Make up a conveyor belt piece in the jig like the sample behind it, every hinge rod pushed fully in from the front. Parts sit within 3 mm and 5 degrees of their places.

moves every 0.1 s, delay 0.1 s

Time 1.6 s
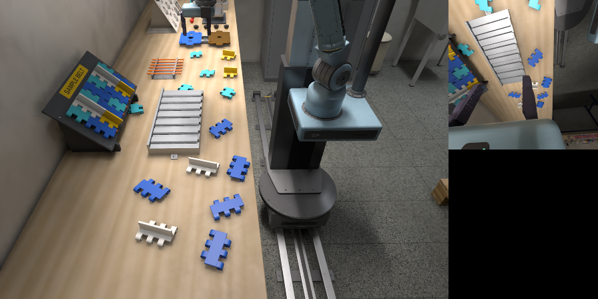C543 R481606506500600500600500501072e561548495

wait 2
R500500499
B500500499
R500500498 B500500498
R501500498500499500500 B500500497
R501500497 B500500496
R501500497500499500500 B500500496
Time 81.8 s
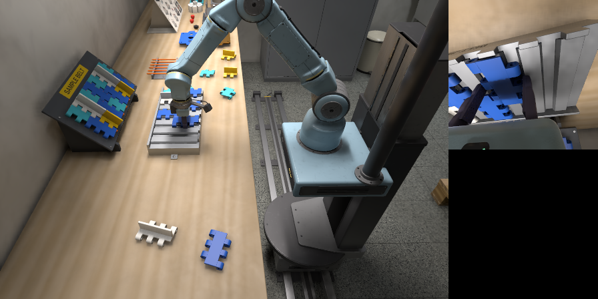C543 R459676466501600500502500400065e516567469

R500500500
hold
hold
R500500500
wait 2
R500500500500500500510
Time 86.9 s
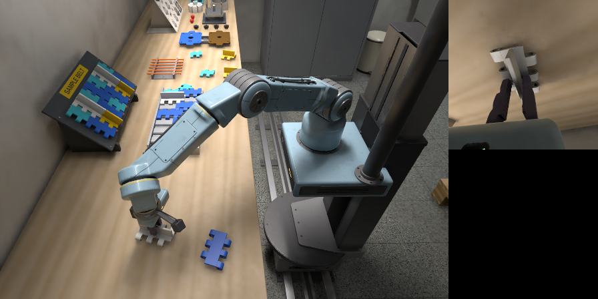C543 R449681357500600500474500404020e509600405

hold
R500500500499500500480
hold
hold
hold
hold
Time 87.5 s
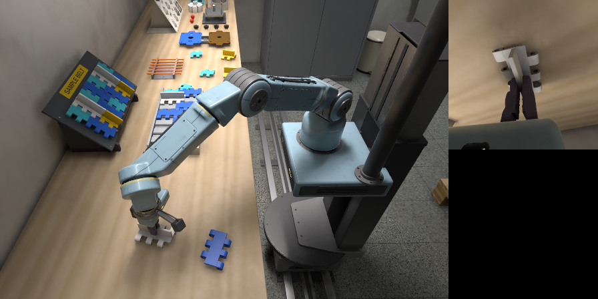C543 R449681357500600499474499404005e509600406

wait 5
R500500499
hold
hold
hold
R500487501
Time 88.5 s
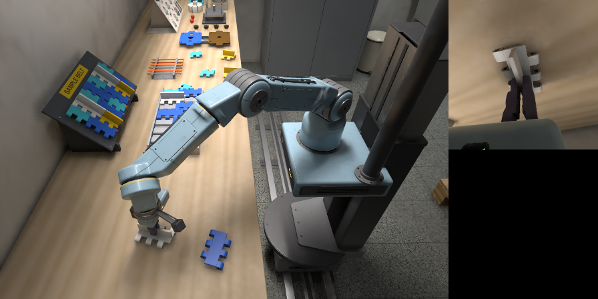C543 R449681357500600499474499404005e509600405

R500473504
R499463517500499500500
R498462532500497500500
R497474547500496500500
R497488556500496499500
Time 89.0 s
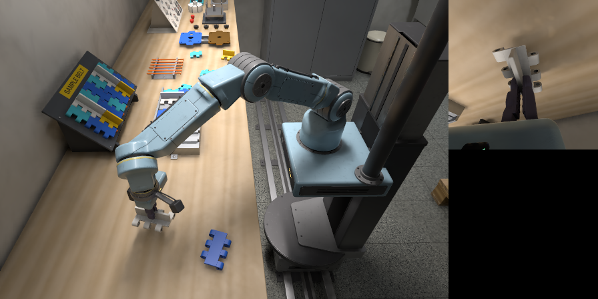C543 R449665367500600499476499403005e512586415

R496497560500496499500e498475539
R496498562501495500500
R497499562501494500500
R497499560500494500500
R496499560500495500500
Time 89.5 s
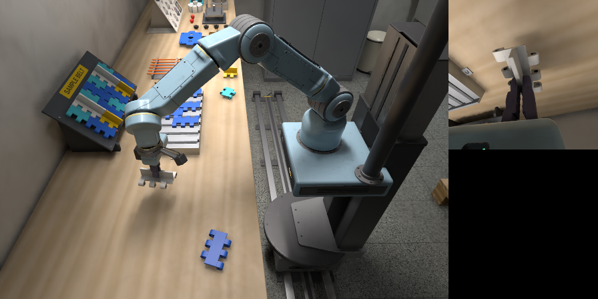C543 R447664400501600499486499401005e512575435

R496499562500495500500
R496499561500494500500
R496498561500494500500
R496499562500495500500
R497500559500496499500
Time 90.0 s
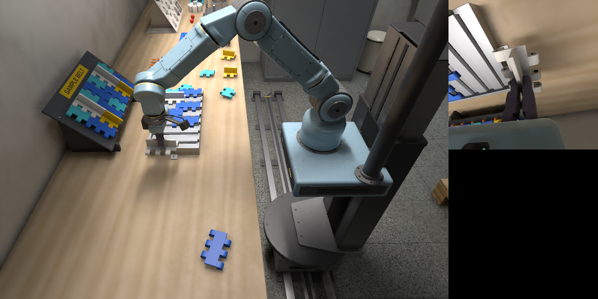C543 R445663433501600499496499400005e512570454

R497500557500496500500
R497501551500497500500
R498505535501498500500
R499509521
R500506508
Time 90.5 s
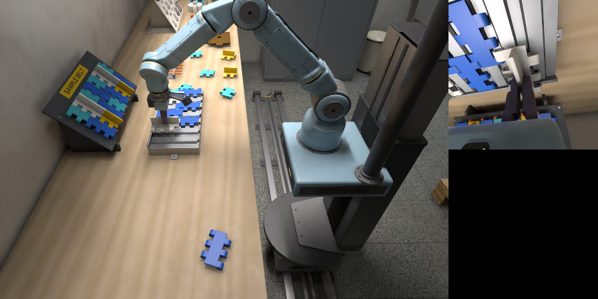C543 R443665459502600499502499400005e512570465

R500502502
hold
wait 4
R499501500
R498503501
R498504501
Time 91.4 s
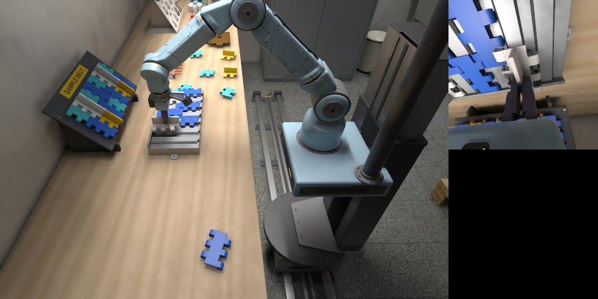C543 R443666460501600499502499400005e511571465

R499504501
R500504500
R500505500
R500505500
R500504500
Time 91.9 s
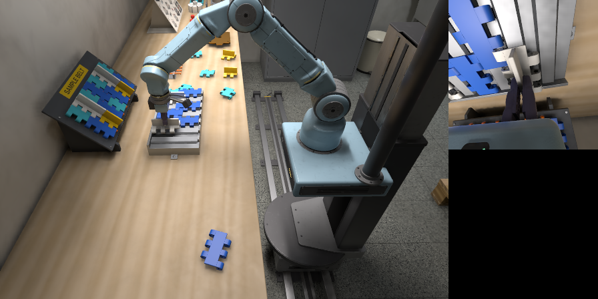C543 R443669460501600499502499400005e510572466

R500504500
R500504500
R500505500
R500505500
R500504500
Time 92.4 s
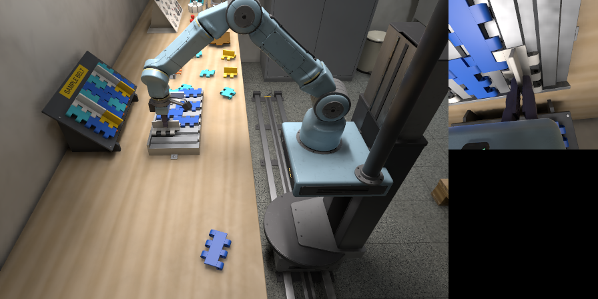C543 R443671460501600499502499400005e509573466

hold
hold
R500500500500500500540
R500500500500500500540
R500500500500500500540
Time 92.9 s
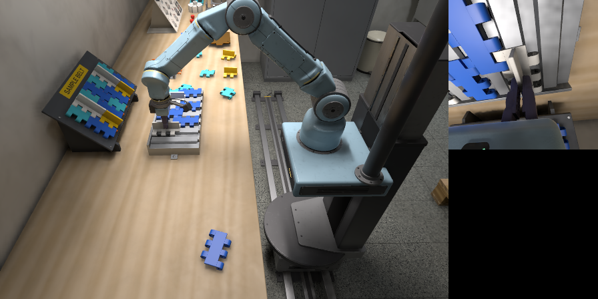C543 R443672460501600499502499400008e509573466

R500500500500500500540
R500500500500500500540
R500500500500500500532
hold
hold
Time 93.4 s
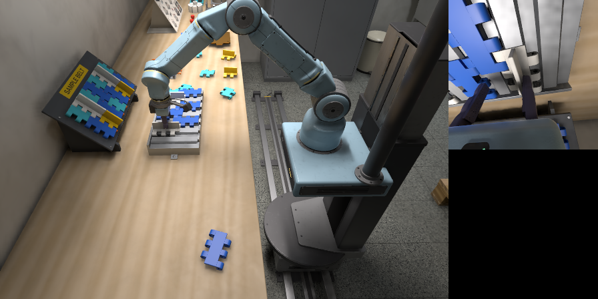C543 R443672460501600499502499400072e509573466

hold
R500498499
R501494499
R502484496
R504476491500499500500
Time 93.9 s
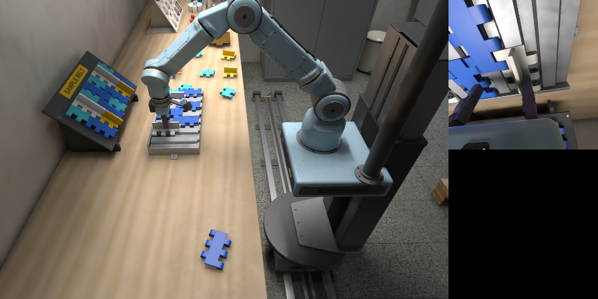C543 R443669460501600499502499400072e510572465

R512476473500495500500
R522483455500490500500
R526491446500487500500
R527497444500485500500
R527500444500484500500
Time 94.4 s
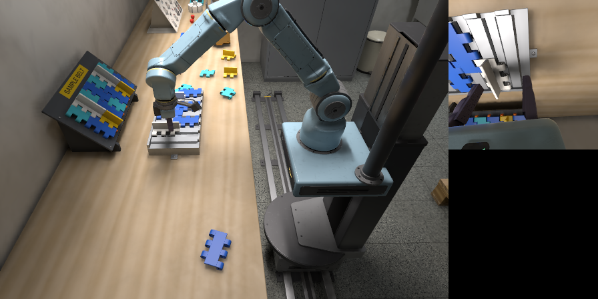C543 R454661437501600500521499402072e519564455

R527500444500483500500
R527500443500482500500
R527500443500481500500e507498481
R527500444500480500500
R527500444500480500500
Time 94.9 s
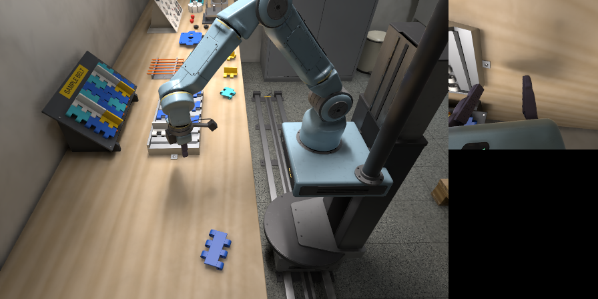C543 R469661406501600500553500415072e523562444

R527500444500481500500
R527500444499481500500
R528500444499481500500
R527500444500481500500
R527499443500482500500
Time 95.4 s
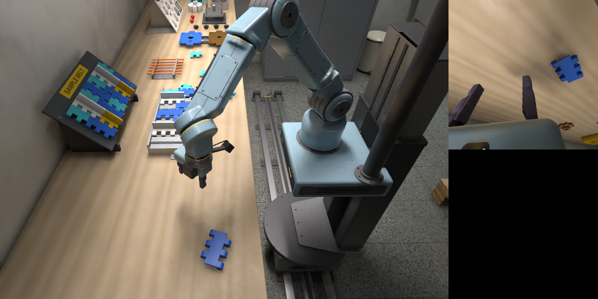C543 R484661375500600500580500440072e526564429

R527500444500483500500
R527503445500484500500
R525509448499486500500
R520523458499488500500
R514535471500490500500
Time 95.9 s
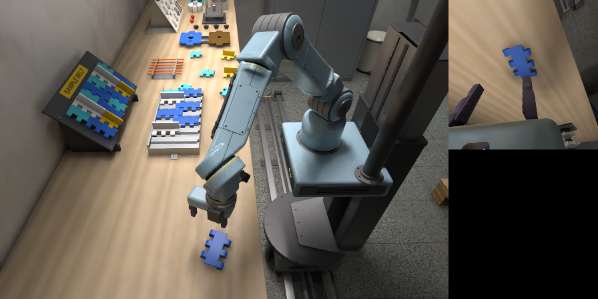C543 R497665347501600500594499465072e526573412

R506534486500494500500
R501524496
R500512501
hold
hold
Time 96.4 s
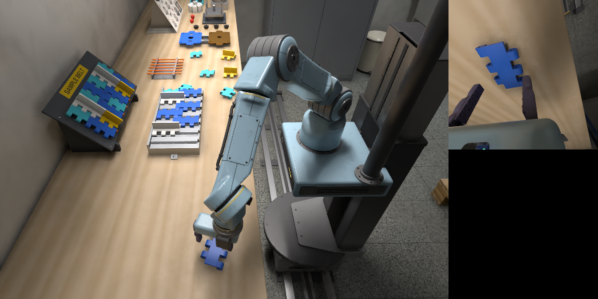C543 R499676344501600500595499470072e524579407

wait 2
R501505501
R502511503
R502517503
R501519503
R501516502500499500500
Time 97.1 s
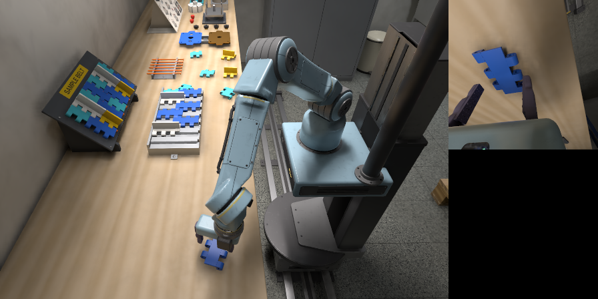C543 R500682345501600500595499470072e522582406

R500510501
R500505500
hold
hold
hold
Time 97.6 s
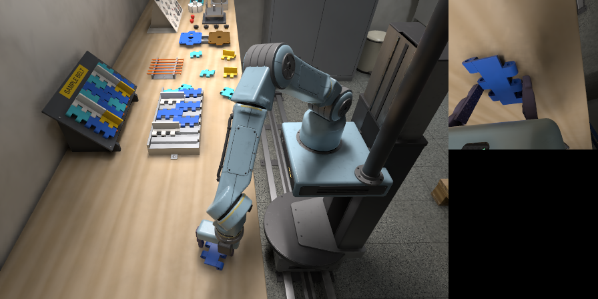C543 R500686345501600500596499471072e522583405

R500500500501500500489
hold
hold
hold
hold
R500500500500500500494
